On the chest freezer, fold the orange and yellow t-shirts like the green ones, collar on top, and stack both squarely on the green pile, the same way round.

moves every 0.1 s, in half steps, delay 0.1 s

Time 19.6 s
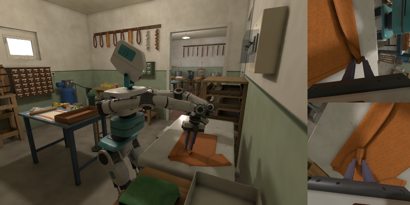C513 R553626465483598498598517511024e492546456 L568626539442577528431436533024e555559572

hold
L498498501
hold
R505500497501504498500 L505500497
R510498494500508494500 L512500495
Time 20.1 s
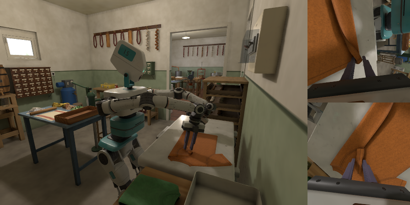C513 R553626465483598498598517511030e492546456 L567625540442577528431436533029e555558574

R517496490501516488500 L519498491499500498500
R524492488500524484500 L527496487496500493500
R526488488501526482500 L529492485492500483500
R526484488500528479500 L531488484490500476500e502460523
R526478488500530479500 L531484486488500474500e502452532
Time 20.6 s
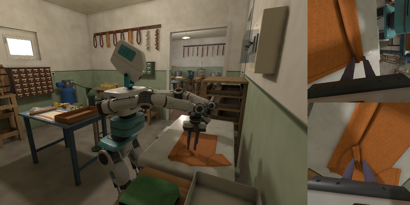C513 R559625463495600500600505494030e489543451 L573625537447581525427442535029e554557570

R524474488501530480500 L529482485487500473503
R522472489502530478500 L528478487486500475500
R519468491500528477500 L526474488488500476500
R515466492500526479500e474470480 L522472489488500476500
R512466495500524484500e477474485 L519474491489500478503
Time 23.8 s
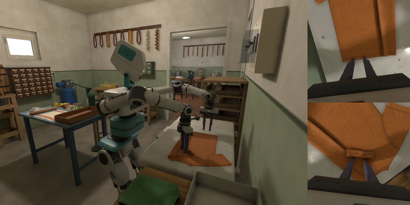C513 R548629464500600500519500402038e481536441 L603621524498600501410498543032e554546578

R508502502501500498500 L505502497
R516500502 L502502499
R522498504501500496500
R528500506501500496500
R530500504501500496500 L499500502498500499500
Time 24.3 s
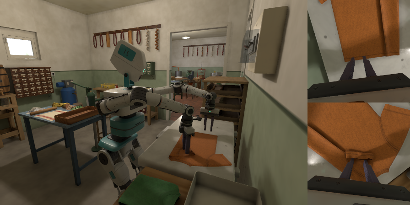C513 R552630465502600500516500401038e483538444 L605622523500600500410500543032e554546577

R530498504501500496500
R529498506501500496500
R529500506500500494500
R530500504500500494500
R530498504501500496500
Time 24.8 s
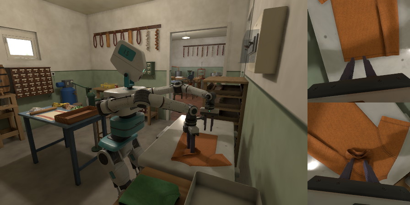C513 R559629466505600501516500401038e486541446 L605622523500600500410500543032e554546578

R526500505501500496500
R518500503
R512498501
R514498502502500494500
R520496501502502486500
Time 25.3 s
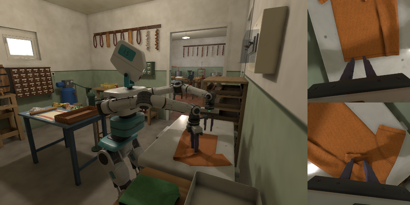C513 R565629467508600502516500401038e489543450 L604621523500600500410500543032e554546578

R528488497501504480500
R533480493502504478497
R533470484504504476500
R527466478505504474500
R520466479504504478500
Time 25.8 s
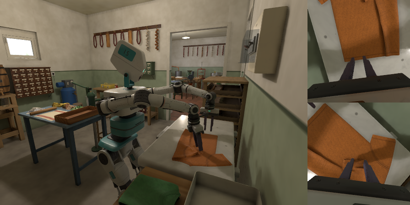C513 R574624465528596504513500401035e483539443 L605622523500600500410500543032e554546578

R513472483502502486500
R507484491
R501496496501502498500
hold
hold
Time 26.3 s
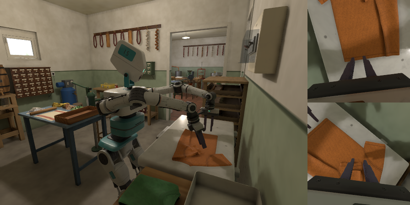C513 R576619462537593504511500401035e481537440 L605622523500600500410500543032e554546578

R494502498499498502500
R488502497498498506500
R477502492497496510500
R466504488498496514500
R458506486497494518500
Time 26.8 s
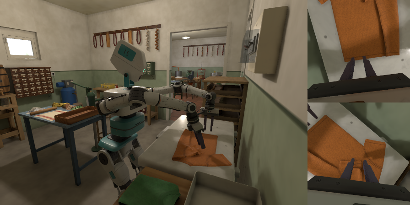C513 R573619461533594504513500401035e480537440 L605622523500600500410500543032e554546578

R457506484497494518500
R457506484497494520500e498494501
R454508485497494520500
R456506486497494520500
R457506484497494520503
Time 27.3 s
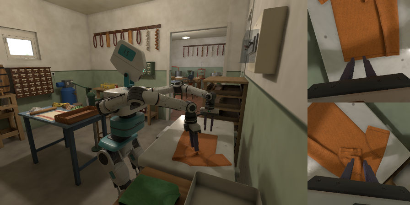C513 R560621457515599502519500402035e479536439 L605621523500600500410500543032e554546578

R459506484497494518500
R463506486498496516500
R474504491497498512500
R485502494498498508500
R492500498
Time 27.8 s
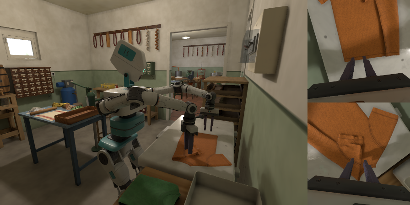C513 R550623453501600500523500403038e479536439 L604622523500600500410500543032e554546578

hold
hold
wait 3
R498502499
R495506496
R491510495
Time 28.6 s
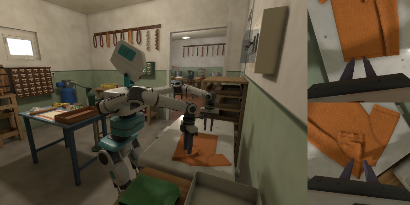C513 R549623453500600500523500403038e478536438 L605621523500600500410500543032e554546578

R489514495
R489516495500502500500
R490518497
R494520498
R497520497500502500500
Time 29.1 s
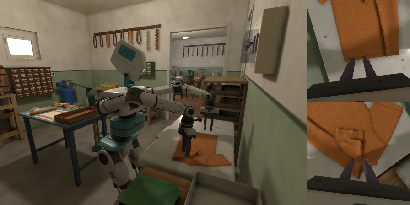C513 R547627452500600500522500403038e477537436 L604621523500600500410500543032e554546578

R496516499e498514491
R498510499e497516489
hold
hold
hold
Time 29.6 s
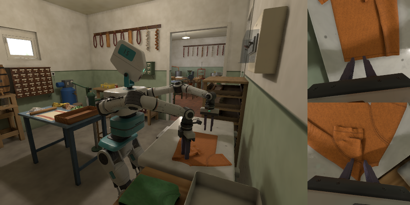C513 R546630451500600500522500402038e477540434 L604621523500600500410500543032e554546578

R500502500500500500495
hold
hold
R500500500500500500504
R500500500500500500490
hold
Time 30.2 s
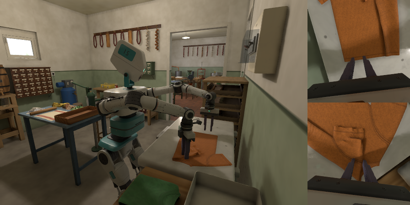C513 R546630451500600500522500402023e477540434 L604622523500600500410500543032e554546578

R500500500500500500505
hold
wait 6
R500500500500500500495
hold
hold
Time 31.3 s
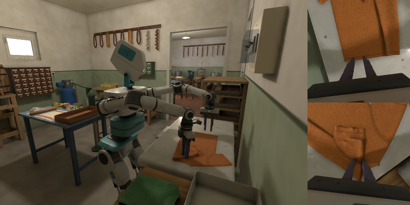C513 R546630451500600500522500402028e477540434 L604621523500600500410500543032e554546578

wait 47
R500500500500500500494
hold
R500500500500500500494
hold
hold
hold
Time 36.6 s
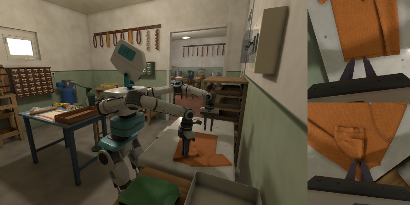C513 R546630451500600500522500402017e477540434 L604621523500600500410500543032e554546578

R500500500500500500495
hold
hold
hold
R500500500500500500494
R500500500500500500494
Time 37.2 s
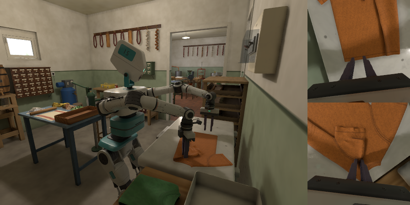C513 R546630451500600500522500402004e477540434 L604621523500600500410500543032e554546578

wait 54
R500498500
R498496499
R496490501500502500500
R493486502500504500500
R489482503500504500500
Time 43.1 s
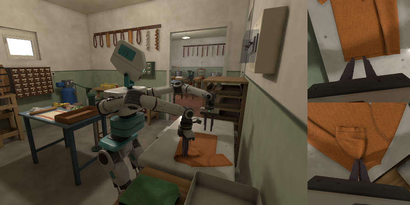C513 R546629452500600500521500402004e476539434 L605622523500600500410500543032e554546578

R484482504500504500500
R481484503500504500500
R480486505500504500500
R480488505500506500500
R478492504
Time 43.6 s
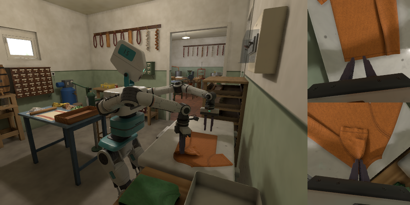C513 R541624453500600500516500401004e472535432 L604621523500600500410500543032e554546578

R480496505499504502500
R480500505499506502500
R482504503500506500500
R485506502500504500500
R487510503500504500500
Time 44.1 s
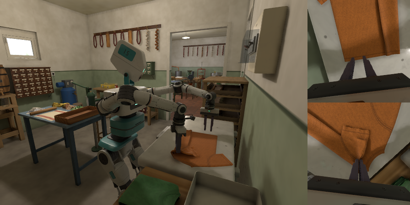C513 R536624454500600500512500401004e469532430 L604621523500600500410500543032e554546578

R489514503500504500500
R493514502500504500500
R496514501
R498510499500502500500
R498506499
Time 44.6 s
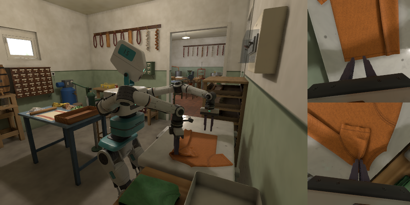C513 R533628454500600500508500400004e468533429 L605622523500600500410500543032e554546578

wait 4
R502500501500500500526
hold
R500498500
hold
hold
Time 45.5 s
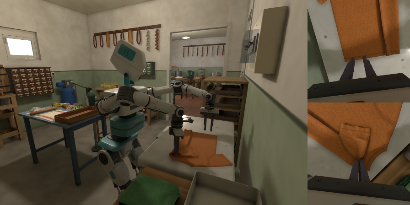C513 R533628454500600500508500400017e468533429 L605621523500600500410500543032e554546578

hold
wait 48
R500498500
R500494500
R500492500501500498503
R502486501502500494503
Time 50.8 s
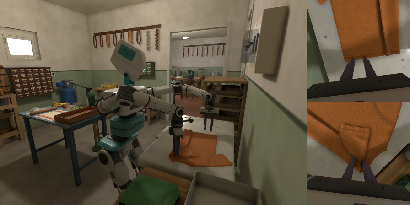C513 R533627454500600500508500400030e467533429 L605622523500600500410500543032e554546578

R504478499501500490500
R509472498501500488500
R517468498502502486500
R525470499502502486500
R532474496500500484500
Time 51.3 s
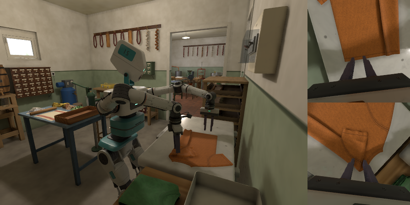C513 R536620454511599501507500400033e462530427 L604621523500600500410500543032e554546578

R541478495500498484500
R547482494502500484503e503498505
R555488495502500484500
R562492494500500484504
R569498492500500484500
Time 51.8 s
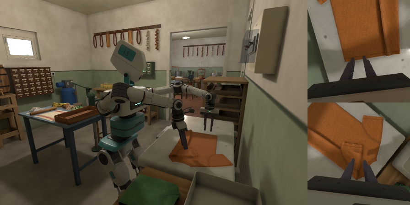C513 R549615453526596502508500400033e464530428 L604622523500600500410500543032e554546578

R577500492500500484500
R574502494502500486500
R566506493501500488500
R551506495501500490500
R532504496500500492503
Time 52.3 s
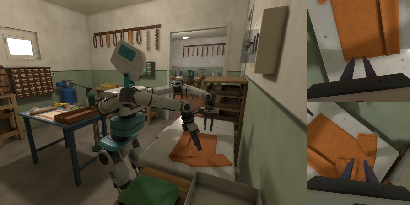C513 R567615451537593503508500400037e471536431 L605621523500600500410500543032e554546578

R518500497
hold
hold
hold
hold
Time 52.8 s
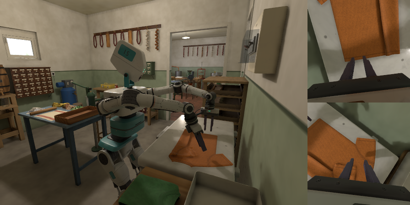C513 R572616450540591504508500400040e473538432 L605621523500600500410500543032e554546578

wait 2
B502500500
B504500500
B504500500
R500502500
hold
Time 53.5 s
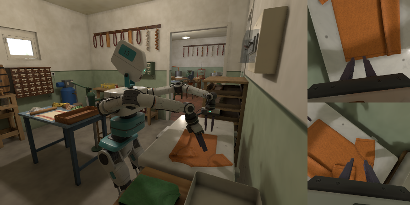C513 R573616450541591503508500400040e474538431 L606622522500600500410500543032e555546578

hold
hold
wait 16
R502500501 L500500500500498500500
R506500500 L502500499500496500500
R511500499501500498500 L505500497498492499500
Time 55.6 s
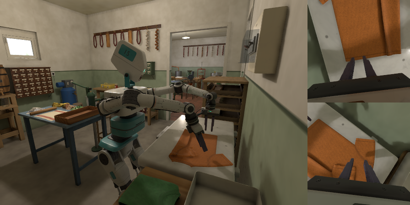C513 R573616450541591503508500400040e474538431 L606621522500600500410500543032e555546578

R515500498 L505500495498486499500
R521500498501500496500 L506500493498480499500
R526500497499498496500 L508500492498478499500
R530500496500498494500 L513500491496472499500
R532500496502500494500 L513500491494468498500
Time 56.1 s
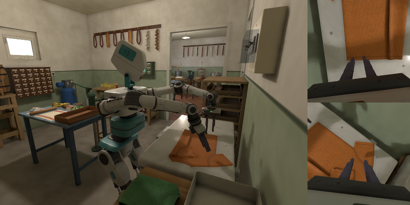C513 R579616449543590504509500400040e478541433 L608621520501600498404501527032e555547575

R535502495502500494500 L513500491494466498500
R535504495500498494497 L513500491496464499500
R534504497500498492497 L513500489497464497500
R532504496500500492500 L511500489497464497500
R530504496500498494497 L511500491496464499500
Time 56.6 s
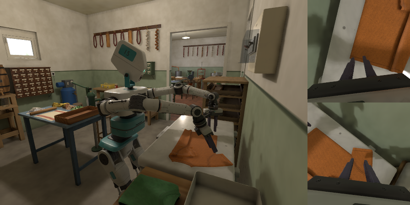C513 R588617448548587505510501400038e482546436 L611621518504600494400504492032e555548574

R528506497500498494500 L510504492494464498500
R528506497500500492500 L510504492495464496500
R526506497500500492500 L510502494497464497500
R524508496500498494500 L510504494496466499500
R524508496502498494500 L510506492494466498500
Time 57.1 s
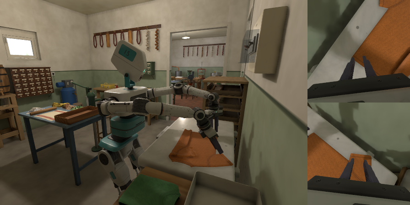C513 R595618447553584506511500401037e485550438 L614622516508599492408504461032e555548573

R523510498502498492500 L508506494494464498500
R519510497500500492500 L507506496496464499500
R517510498500500494500 L508506494496464499500
R517510498500498494500 L505506495494464498500
R515514500500498494500 L505506497495466496500
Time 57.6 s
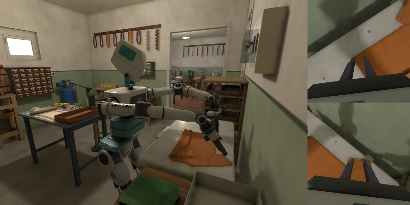C513 R601621446558581507512500401037e487555440 L616624514512599491426503432032e555548572

R515512500500500494500 L505506497497468497500
R511510499502500494500 L503506497496470499500
R509510498502498494500 L503506497496474499500
R507508498 L502506499498480499500
R504506499501500498500 L502504499498486499500
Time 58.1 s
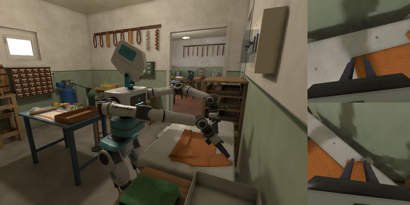C513 R604624446563577509514500401037e488560441 L617626513517598491452501412032e554548572

R502504501501500498500 L502504501498490499500
R502504501 L502502501500494500500
R500506500 L500502500
R500506500 L500508500
R500510500 L500512500
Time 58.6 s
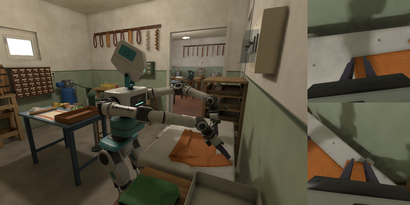C513 R605625446564577509514500401037e488561441 L618626513517598492458500409032e554548572

R499514502 L500514500
R500516500 L500514500
R501514498 L500514500
R500510500 L500512500
R500508500500500500497 L500508500
